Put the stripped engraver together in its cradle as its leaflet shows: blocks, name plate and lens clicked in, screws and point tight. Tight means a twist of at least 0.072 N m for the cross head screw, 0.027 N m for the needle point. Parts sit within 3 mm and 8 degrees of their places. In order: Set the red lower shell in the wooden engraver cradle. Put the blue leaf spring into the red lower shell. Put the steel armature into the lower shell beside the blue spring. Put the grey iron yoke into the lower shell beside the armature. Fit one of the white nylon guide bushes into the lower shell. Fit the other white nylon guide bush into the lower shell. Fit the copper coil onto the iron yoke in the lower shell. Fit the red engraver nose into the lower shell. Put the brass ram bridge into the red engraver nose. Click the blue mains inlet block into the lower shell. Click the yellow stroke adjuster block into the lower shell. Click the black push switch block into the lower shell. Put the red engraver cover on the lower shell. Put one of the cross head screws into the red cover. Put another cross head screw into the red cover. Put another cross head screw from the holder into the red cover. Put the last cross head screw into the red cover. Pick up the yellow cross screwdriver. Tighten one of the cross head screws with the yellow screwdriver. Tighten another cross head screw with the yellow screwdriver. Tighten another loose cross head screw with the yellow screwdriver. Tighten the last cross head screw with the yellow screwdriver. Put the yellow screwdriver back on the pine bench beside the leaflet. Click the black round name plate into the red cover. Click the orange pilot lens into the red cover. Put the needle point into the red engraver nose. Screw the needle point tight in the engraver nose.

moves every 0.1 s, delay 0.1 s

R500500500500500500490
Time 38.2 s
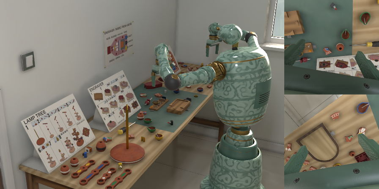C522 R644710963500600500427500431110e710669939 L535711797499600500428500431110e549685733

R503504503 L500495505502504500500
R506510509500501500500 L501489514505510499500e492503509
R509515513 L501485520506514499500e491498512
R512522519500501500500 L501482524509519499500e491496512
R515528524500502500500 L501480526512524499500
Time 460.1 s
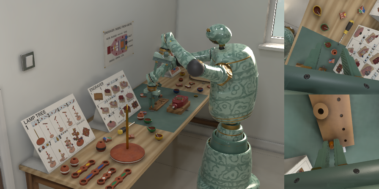C522 R522772846500600500589500455011e572701895 L531685763476596487404479520042e578657712

R502468500
R504460501
R514458504
R526461508
R538473511
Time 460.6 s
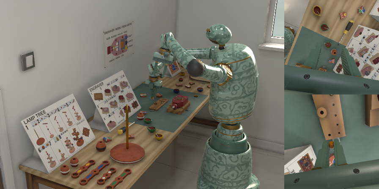C522 R528751847499600500589501455011e572688904 L530685763476596487404479520042e578657712

R547486513
R551495514500501499500e511485532
R552499515
R553501515501500499500
R552502514
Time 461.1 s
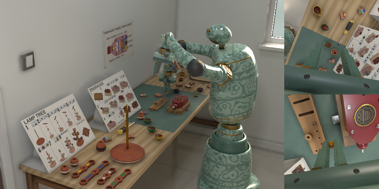C522 R554748854498600500589502455011e578680921 L531685763476596487404479520042e577657712

R548505513
R544509512
R536513510
R526514507
R515509503
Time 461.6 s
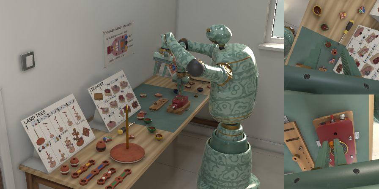C522 R574752860499600501589501455011e582680928 L531685763476596487404479520042e578657712

R505503501
hold
hold
hold
R501501500
R501503501500500501500
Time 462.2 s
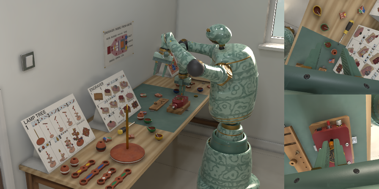C522 R576754860499600501589501455011e583682929 L531685763476596487404479520042e578657712

R501504501
R501503500
R501502500
R500502500
R500502500
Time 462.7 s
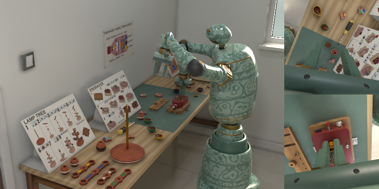C522 R576756861499600501589502455011e583683929 L531685763476596487404479520042e577657712

R500502500
R500503500
hold
R501502500
R501502500
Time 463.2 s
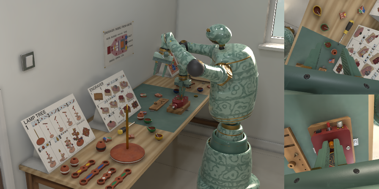C522 R576757861499600501589502455011e583684929 L531685763476596487404479520042e577657712

hold
R500500500
hold
hold
R501500500
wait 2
R501502500
R501504500
R500506500
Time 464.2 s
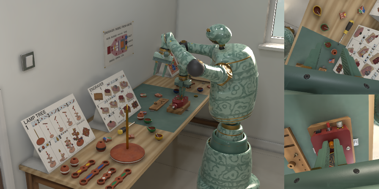C522 R576758861498600501589502455011e583684929 L531685763476596487404479520042e578657712

R500508500
R501508500
R501509500
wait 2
R501505500
R501501500
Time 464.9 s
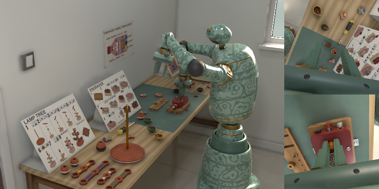C522 R576758861498600501589502455011e583685929 L531685763476596487404479520042e577657712

R501499500
R501498500
R501497500
hold
hold
hold
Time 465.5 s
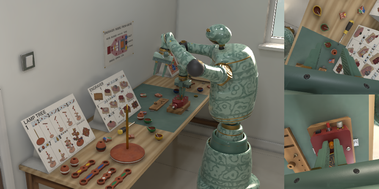C522 R576758861499600501589502455011e582684929 L530685763476596487404479520042e578657712

R501500500
hold
hold
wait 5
R501499500500500500510
hold
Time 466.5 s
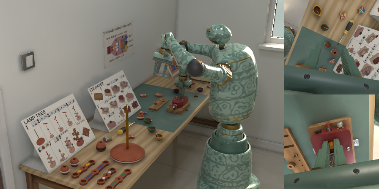C522 R576758861498600501589502455017e583685929 L530685763476596487404479520042e578657712

hold
R500500500
R500499500
R500495500
R500490500
R500485500
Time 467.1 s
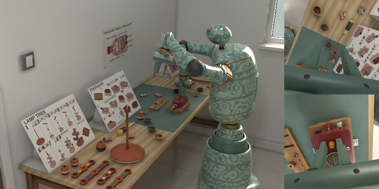C522 R576757861498600501589502455021e583684929 L531685763476596487404479520042e578657712

R500483500
R501489500
R501496500
hold
hold
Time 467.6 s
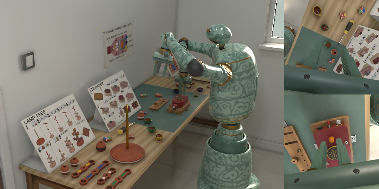C522 R576751861498600501589502455021e583679929 L531685763476596487404479520042e578657712

R499487509 L502508514503494500497
R497473519501499501500 L503518528507487499500
R495465529502497502500 L503525538511480498500
R494463534503496502500 L504527542514475497500
R493462537504496502500 L504527542514472496497
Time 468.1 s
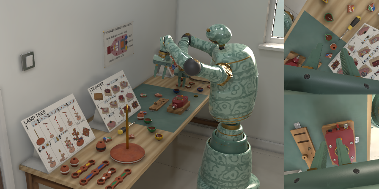C522 R575740870496600502590504457021e589672936 L531694776481598493402481495039e573657716

R493463539505496502500 L504525540514471494500
R493464540505496502500 L504523538514470493497
R493463540505495502500 L504522536513470493500
R493463540506495502500 L504520534512470492497
R493463540506495503500 L504520533512470490500
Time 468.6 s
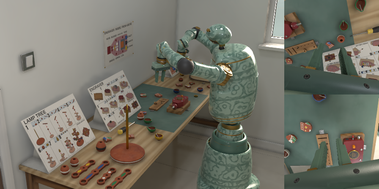C522 R571718893491599510594512467021e610661950 L533708798493599511422502437030e564659726

R492463540506495503500 L504520532511471489497
R492463540506495502500 L504519532510471489500
R493463540505496502500 L504518532509470487496
R493463539505496502500 L504518531508471486500
R493465537505497501500 L503518531508471486500
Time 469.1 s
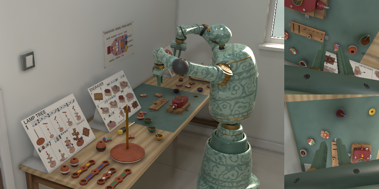C522 R567698914485597517595519477021e624658956 L535718815506596528469528409023e558662734

R494468534504498501500 L503519531507471485500
R495473529 L504518531506472483500
R496479523502499501500 L504518532506473482500
R498488513 L503519532505473481500
R500495504501500500500 L503519533504473481500e490511521
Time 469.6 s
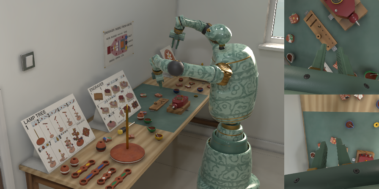C522 R565685927483596520596521480021e628656956 L536728832518588543528538412023e552668743

L504520535503474480500e490511524
L504522535502475479500
L504525536502475478500e490527524
R500500500 L504528536501476478500e492535522
L504532532501479479500e494542520
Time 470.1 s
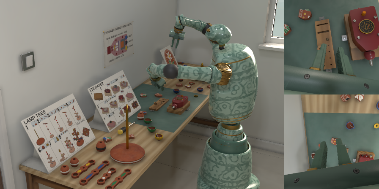C522 R565685928483596521596521480021e628656956 L538741851528578556576518437023e547680756

L503534527500483482500e497544518
L502532520500488487500e500539514
L501527514500492493500
L501515507501496497500
hold
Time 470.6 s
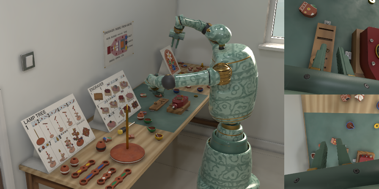C522 R564685928483596521596521480021e628656956 L539756861533571562588500453023e547695763

L500500500
hold
L501501501
L503509507500499500500
L505518513500497500500
L505520512
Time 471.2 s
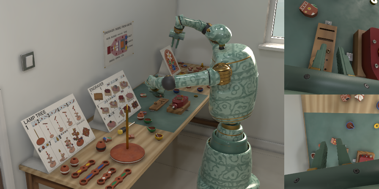C522 R565685928483596521596521480021e628656956 L539759863532571563589500455023e547699766

L503519506
L501515501
L501513500
L501512500
L500511500
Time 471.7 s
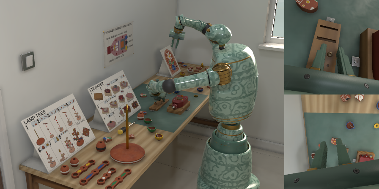C522 R565685928483596521596521480021e628656956 L540768866531571564590500456023e548704768

L500506500
hold
hold
L501501500499499500497
hold
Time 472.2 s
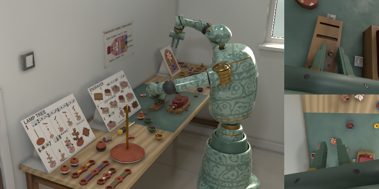C522 R565685928483596521596521480021e628656956 L540771866531571564590500456023e549706769

L501501499500500500497
hold
L502501499499501500497
hold
L502501500500500500497
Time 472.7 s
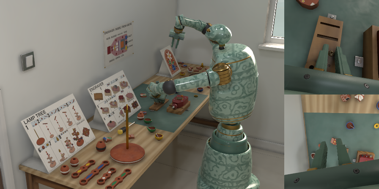C522 R565685928484596521596521480021e628656956 L540771866530571564590501457015e548706769

hold
L502501499499500499497
hold
L501499500
L501491500
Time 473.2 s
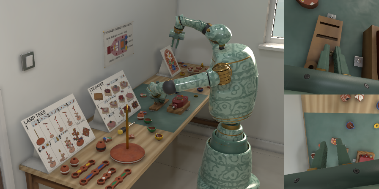C522 R565685928483596521596521480021e628656956 L540771866530571564590500457011e548706769

L500479500500500500497
L500466499500500500507
L501459497501503502507
L502460491506514509500
L504464484510527516500e500490483
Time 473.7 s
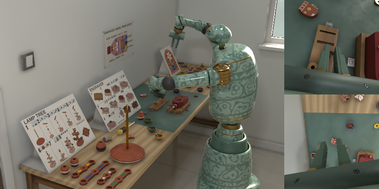C522 R565685928483596521596521480021e628656956 L540758865530571563590501456010e547697766

L505473478513534520500e502499481
L505483476515536521500e503508481
L505492475517536520500e504514482
L505496475518536520500
L506498475519535520500
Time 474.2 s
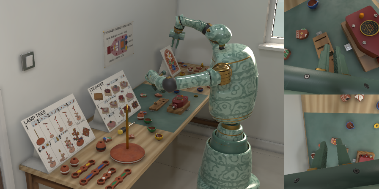C522 R564685928483596521596521480021e628656956 L543745853542569559537547420010e548700754

L506499476519535520500
L505500476520535520500
L505501476521535519500
L506502476522534518500
L506502476523534518500
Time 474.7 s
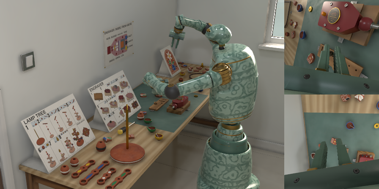C522 R565685928483596521596521480021e628656956 L545745840553566553465574443010e552708747

L506504475524533517500
L506507475525533516500
L505512474526533516500
L505517474525531515500
L505521477520523511500
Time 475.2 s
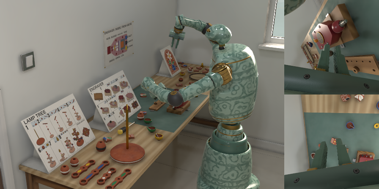C522 R565685928483596521596521480021e628656956 L548749826563562547426566513010e557717742

L504521482513515507500
L503514490507508504500
hold
hold
L500499500
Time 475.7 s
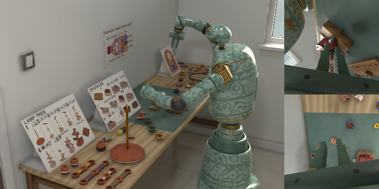C522 R565685928483596521596521480021e628656956 L549756820567560545425554539010e560721741

L501501499
L504507495499499498500
L508514491498499496500
L510517490498499495500
L510515492498499495500
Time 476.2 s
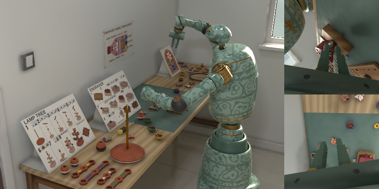C522 R565685928483596521596521480021e628656956 L551759818568559544426557537010e561723739

L508511497498499496500
L507507501
L504503502
hold
hold
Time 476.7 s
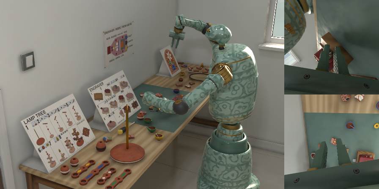C522 R565685928483596521596521480021e628656956 L555765816570556544429562535010e563725739

hold
L501500501
L502500502
hold
L502499502
L502499502
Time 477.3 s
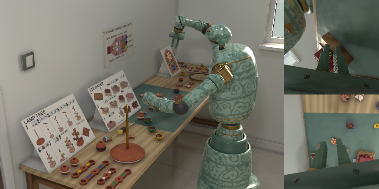C522 R565685928483596521596521480021e628656956 L555765817570556544429561535010e563726739

L502499502
L501500502
L501500502
L501499502
L502499502
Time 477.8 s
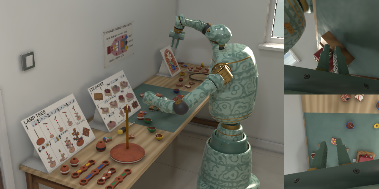C522 R565685928483596521596521480021e628656956 L556765818570556544429562535010e563726740

L502499502
L502500503
L500500500
hold
hold
hold
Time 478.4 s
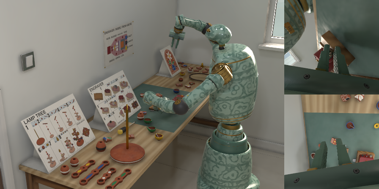C522 R565685928483596521596521480021e628656956 L556765818570556544429562535010e563726740

hold
hold
L500500501506500511500
L500500502512500522500
L500500501514499526500
L499500501513499526500
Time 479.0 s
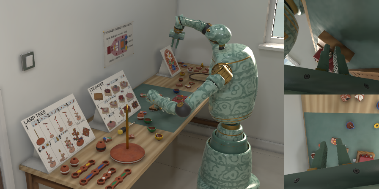C522 R565685927483596521596521480021e628656956 L556765819554566552416536541010e569728732

L498500502513500526500
L499500502513500526500
L499499501514500526500
L499499501514500526500
L499499501513499526500
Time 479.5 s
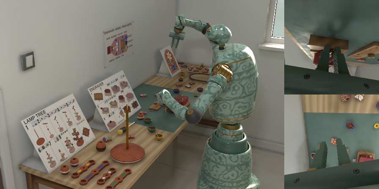C522 R565685928484596521596521480021e628656956 L554765819520570569412482544010e583734721

L499499501513499526500
L499499501514500526500
L499499501513500524500
L499500500508499515500
L500500500
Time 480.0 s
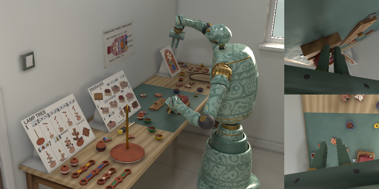C522 R565685928483596521596521480021e628656956 L554765820493556583429439535010e599738715

hold
hold
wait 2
L500500498
L499500497
L498500496
